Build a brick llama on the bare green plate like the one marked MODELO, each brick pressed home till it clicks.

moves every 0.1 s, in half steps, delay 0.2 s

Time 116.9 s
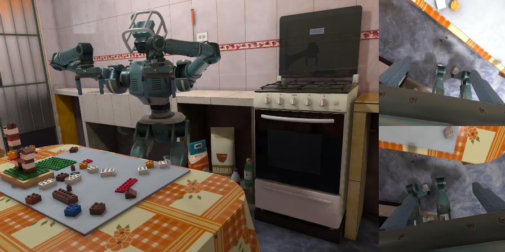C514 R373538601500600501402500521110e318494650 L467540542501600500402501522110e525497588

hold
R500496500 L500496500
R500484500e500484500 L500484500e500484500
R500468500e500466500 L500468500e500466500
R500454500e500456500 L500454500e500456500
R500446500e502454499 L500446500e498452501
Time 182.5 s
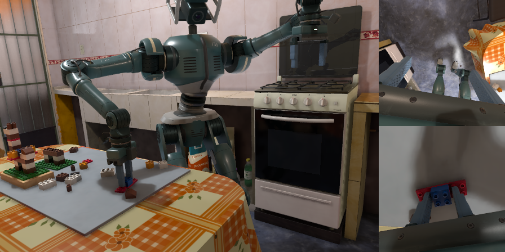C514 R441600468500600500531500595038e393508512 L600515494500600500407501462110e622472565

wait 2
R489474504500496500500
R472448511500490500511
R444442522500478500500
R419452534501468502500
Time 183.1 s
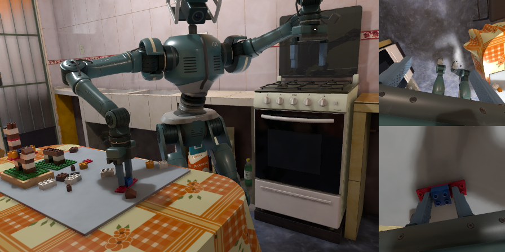C514 R440596469501600500529500596039e390505516 L600515494500600501407501462110e622472565

R407466543503464501500
R406474550502462499500
R411482557500462500500e468478592
R415488562500462500500e475482594
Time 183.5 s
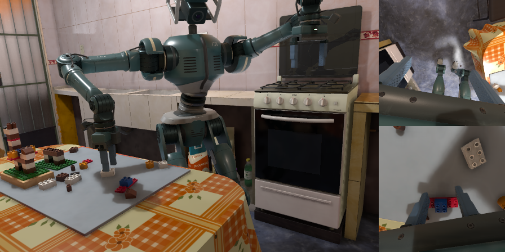C514 R423586476500600500506499600049e381499533 L600515494500600500407501462110e622472565

R422496570500460500500
R428504574500460500500
R431512581501462502500
R436516583501462502500
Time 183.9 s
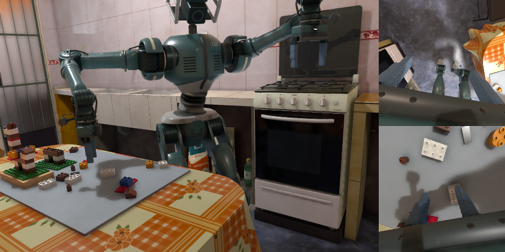C514 R405584490501600500477500597049e377494554 L600515494500600500407501462110e622472565

R440522588500462500500e507476572
R450528585500464500500e509482565
R464534566502472499500e505488541
R476536544502482499500e502498516
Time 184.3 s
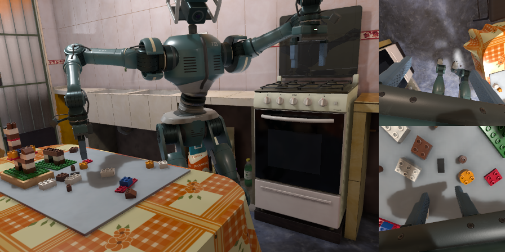C514 R391588508501600499452501588049e378489569 L600515494500600500407501462110e622472565

R488524520501492502500e500500500
hold
R501500502
hold
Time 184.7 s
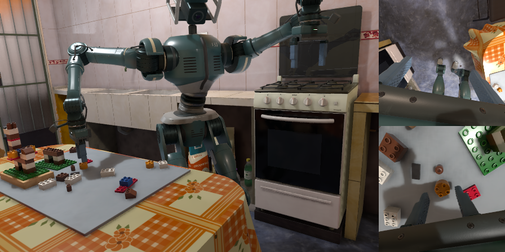C514 R387594516501600500442501581049e378488571 L600515494500600500407501462110e622472565

R500502500
R500516500
R499530498
R501532497
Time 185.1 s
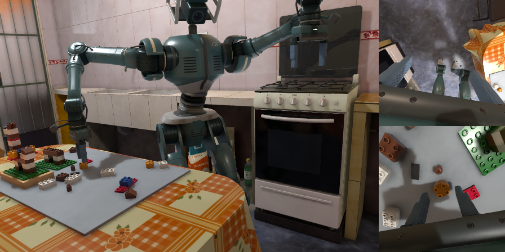C514 R387595516500600500442500581049e378489570 L600515494500600500407501462110e622472565

R500528500
R500518500
hold
hold
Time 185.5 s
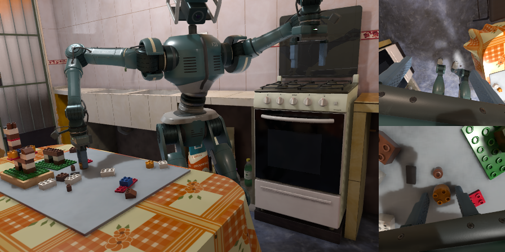C514 R387601516501600500442500581049e377491566 L600515494500600500407501462110e622472565

R500500500500500500460
R500500500500500500460
R500500500500500500460
R500500500500500500461
hold
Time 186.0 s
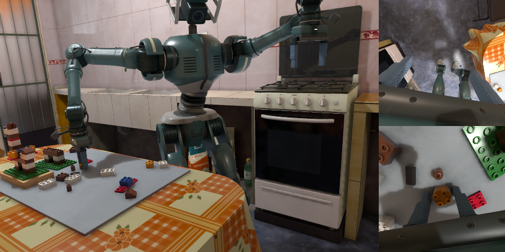C514 R387601516501600500442500581034e377491566 L600515494500600500407501462110e622472565

hold
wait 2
R504474499e503496518
R510448494500498500500e505486530
R531434479500494500500e504486522
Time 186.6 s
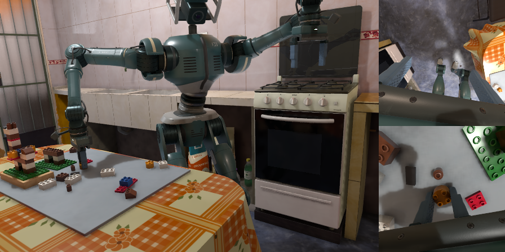C514 R387601516501600500442500581030e377490567 L600515494501600500407501462110e622472565

R551438465500488500500e501492502
R567450452500486500500e497504475
R577466446502484499500e492514454
R583482443499484498500
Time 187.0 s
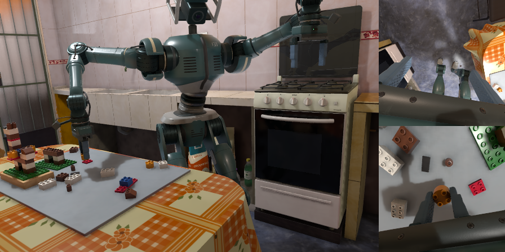C514 R395588511500600500437500578030e377489568 L600515494501600500407501462110e622472565

R586492440499484498500
R585500443500484500500
R583506443500484500500
R583514443499484498500
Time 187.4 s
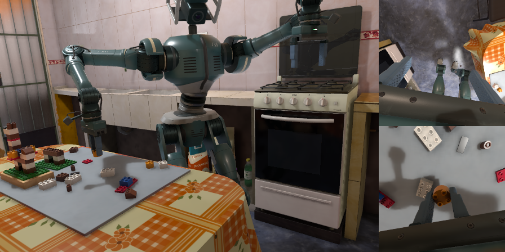C514 R413584499501600500428500570030e377494552 L600515494501600500407501462110e622472565

R585518443499484498500
R583520443500484500500
R577522446500486500500
R568528454498488501500
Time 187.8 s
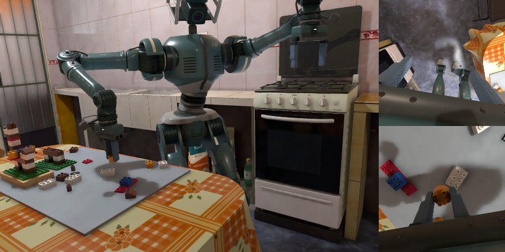C514 R431587487501600501420500561030e382500531 L600515494501600500407501462110e622472565

R551534465498490501500
R529534480
R515532490499498498500
R506520498
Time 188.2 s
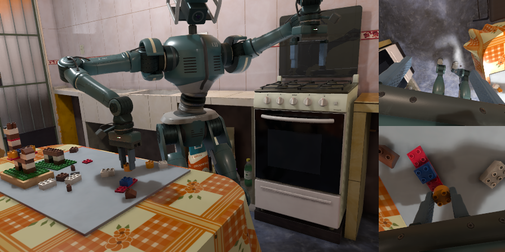C514 R443593478500600500416500554030e389506517 L600515494501600500407501462110e622472565

hold
R500500500
hold
hold
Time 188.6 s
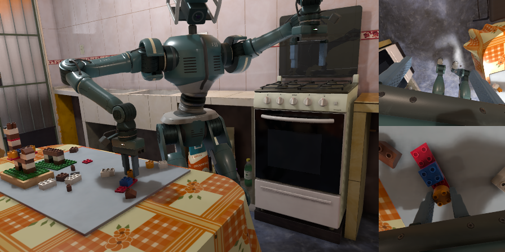C514 R445597477501600500416501554030e390507516 L600515494500600500407501462110e622472565

hold
R497502493
R495504487
R496506491
R499508496
R499508498
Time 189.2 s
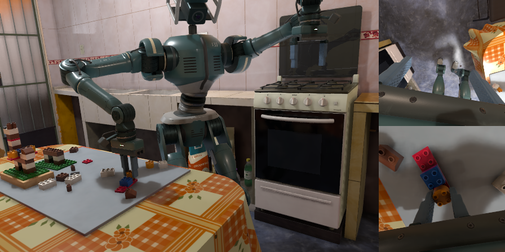C514 R444597475501600500416501554030e390507515 L600515494500600500407501462110e622472565

R500510500
R500514500
R500516500e505498491
R500522500
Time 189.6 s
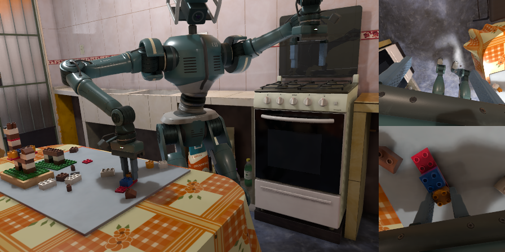C514 R444599475501600500416501554030e391508515 L600515494500600500407501462110e622472565

R500524500
hold
hold
R500514500
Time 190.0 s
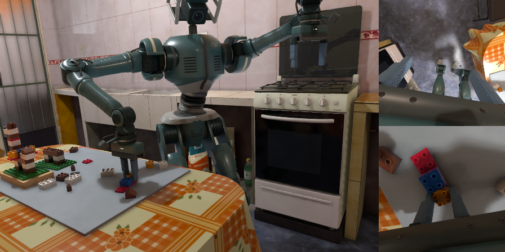C514 R444600475500600500416500554030e392507514 L600515495500600500407500462110e622472565

R498504501502500499510
R500502500500500500508
hold
R501498502
hold
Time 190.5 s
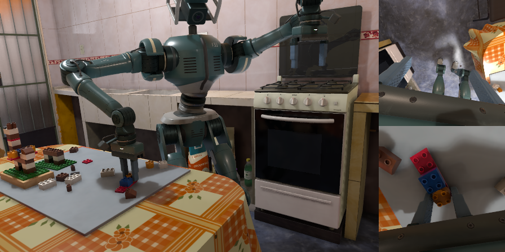C514 R444600475500600500416500554038e391507514 L600515494500600500407501462110e622472565

hold
hold
R501476504
R505454513502502499511
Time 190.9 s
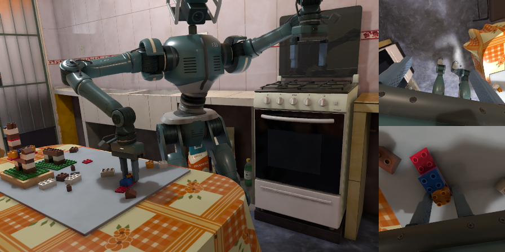C514 R444600476500600500416500554038e391507514 L600515494500600500407501462110e621472565

R514456542502510499500
R524474572500518500500
R531488589500520500500
R533494594500520500500
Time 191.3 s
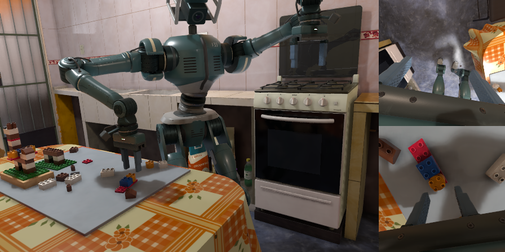C514 R447592484501600500420500559049e388505519 L600515494500600500407501462110e621472565

R532498593500522500500
R529500585502520499500
R521512565502516499500
R514522542502510499500
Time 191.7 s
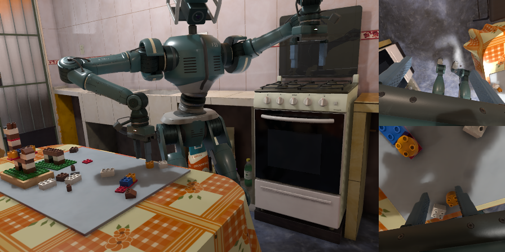C514 R453591503500600500429500571049e387505521 L600515494500600500407501462110e621472565

R508516520
hold
hold
hold
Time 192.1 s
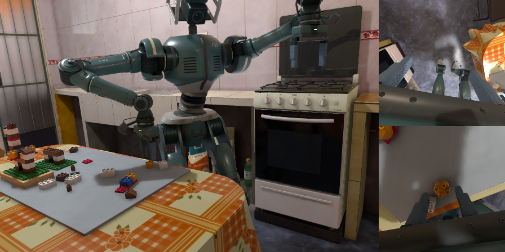C514 R455594509501600501433500574049e388507520 L600515494500600500407501462110e621472565

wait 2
R499516498
R499532498
R500536500
R500530500498500501500
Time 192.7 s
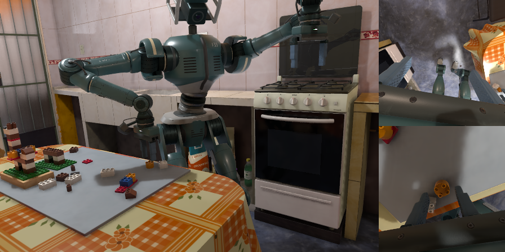C514 R455596509501600501433499574049e388508519 L600515494500600500407501462110e621472565

R500518500
R500506500
hold
R500500500500500500460
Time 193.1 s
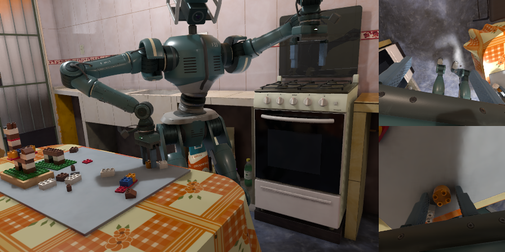C514 R455601509500600500433500574049e390510517 L600515494500600500407501462110e621472565

R500500500500500500460
R500500500500500500460
R500500500500500500460
hold
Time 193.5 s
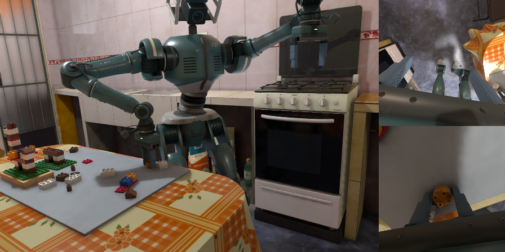C514 R455601509500600500433500574031e390509517 L600515494500600500407501462110e621472565

hold
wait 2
R500474500
R499446496
R491430478500498500500
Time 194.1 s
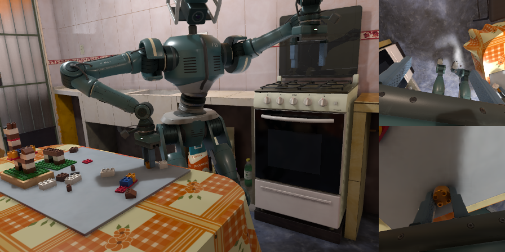C514 R455601509500600501433500574030e389509518 L600515494500600500407501462110e621472565

R486430458500494500500
R478452433502490499500
R471478415500488500500
R467496406500486500500
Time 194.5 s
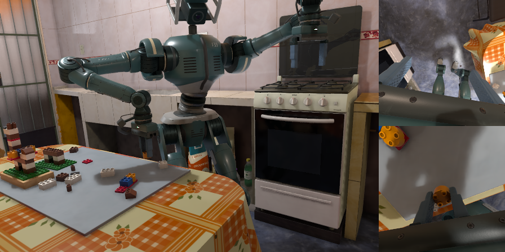C514 R453586503501600500430500572030e385504523 L600515494500600500407501462110e621472565

R468502403500486500500
R469506405500486500500
R469510407498484501500
R469514407497484499500e521504466
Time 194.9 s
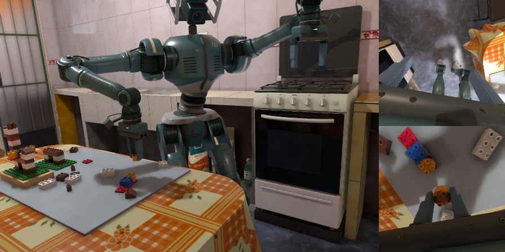C514 R446585483501600501424500565030e387504520 L600515494501600500407501462110e621472565

R469520411497486499500e525504464
R476528428498490501500
R483536453500492500500
R492538475
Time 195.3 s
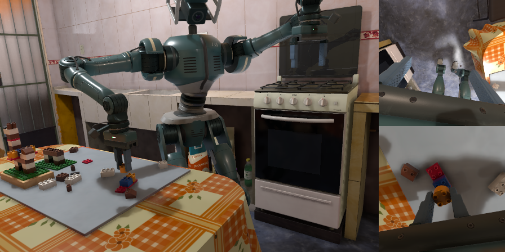C514 R440589463502600501417501556030e392506513 L600515494501600500407501462110e622472565

R496534489
R499520496
hold
hold
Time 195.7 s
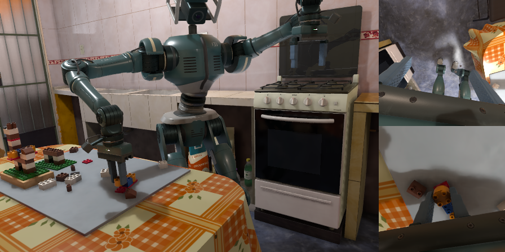C514 R438596458502600501416501554030e395508510 L600515494501600500407501462110e622472565

R499500503
R499502503
R503504507
R507506512499498503500
R504506509
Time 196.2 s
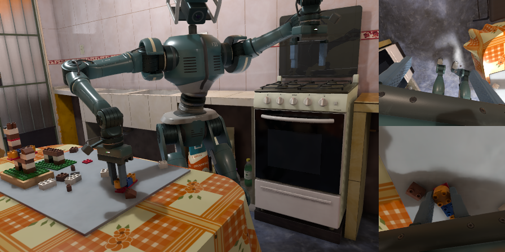C514 R438597458502600500416501554030e395508510 L600515494500600500407501462110e622472565

R501506504
R500508500
R500510500
R500514500
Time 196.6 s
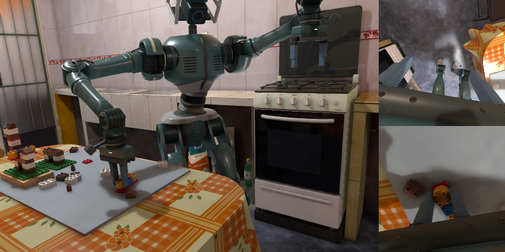C514 R439598460501600500415501553030e395508510 L600515494500600500407501462110e622472565

R500518500
R500522500
R500524500
R500526500
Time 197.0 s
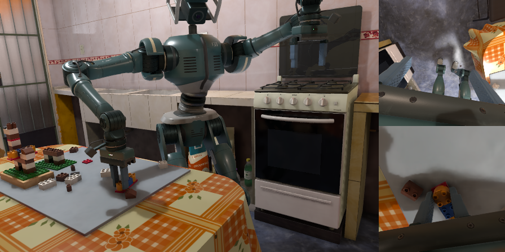C514 R439600460500600500415500553030e395509509 L600515494500600500407501462110e622472565

hold
hold
R500514500
R500504500502500499510
R500502500502500499508
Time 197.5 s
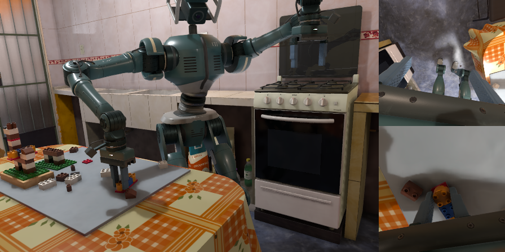C514 R439600460500600500415500553030e395509509 L601515495500600500407500462110e622472565

R500500500
hold
hold
hold
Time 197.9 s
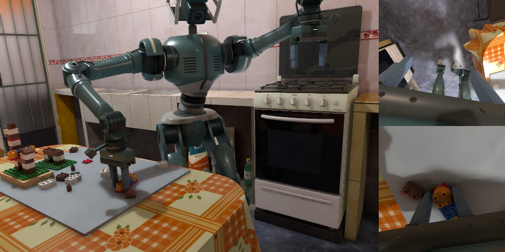C514 R439600460501600501415500553038e395509509 L600515494500600500407501462110e622472565

R501478502
R501458504500496500511
R503452514500486500500
R507462523500478500500
